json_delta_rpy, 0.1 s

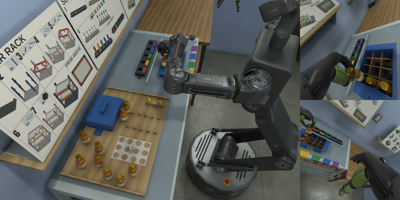R 314 -373 1167, 0 0 -100, 100 0 0, 96, tips 15 -12 123, 21 106 124, 4 106 125, -13 107 122, -28 104 102. L 538 -13 978, 13 -8 -99, -85 50 -15, 18, tips 15 -31 124, 23 -64 125, 6 -64 125, -10 -43 56, -22 -41 51. Base. Camera 112 956 1778, 32 -58 -75, -88 -48 0

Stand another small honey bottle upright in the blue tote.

{"left": {"position": {"x": 0.0, "y": -0.4, "z": -7.8}, "grip": 0.03}}
